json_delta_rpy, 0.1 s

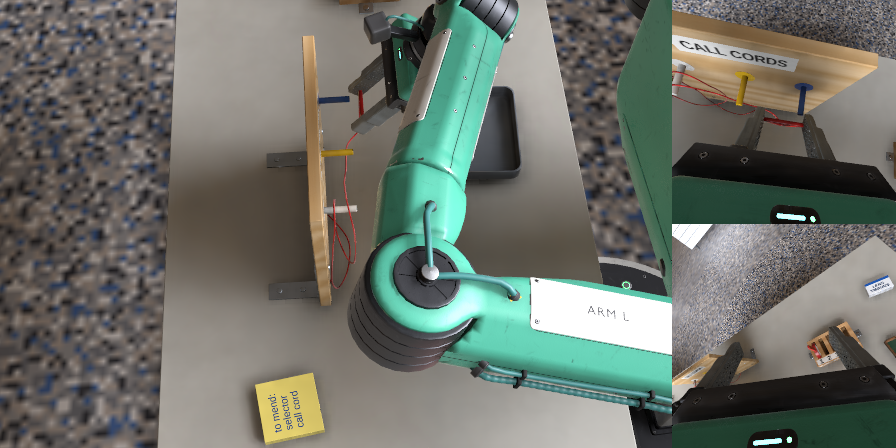R 344 -570 368, 76 4 -64, -27 -88 -38, 110. L 456 -191 193, 61 -3 -79, -6 -100 -1, 48. Base. Camera 529 451 1122, -2 -46 -89, -99 11 -4

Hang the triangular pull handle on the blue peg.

{"left": {"position": {"x": 0.9, "y": -5.3, "z": 0.0}, "rotation": {"roll": 0.1, "pitch": -0.2, "yaw": 0.1}, "grip": 0.41}}
